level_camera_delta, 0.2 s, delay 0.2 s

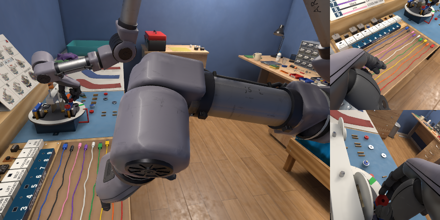R -433 425 886, -8 100 2, 58 3 81, 17, tips 14 30 124, 22 62 124, 5 61 124, -11 41 60, -27 38 55. L -31 300 288, 38 81 45, 93 -32 -19, 96, tips 15 12 123, 26 -105 124, 5 -106 125, -16 -106 122, -40 -102 103. Base. Camera 568, 2 46 89, 100 -5 0

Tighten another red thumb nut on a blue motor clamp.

R500497500501482500503t500498499i500502500m500503500r500500501l500500501 L500500500500500500500 B500500500
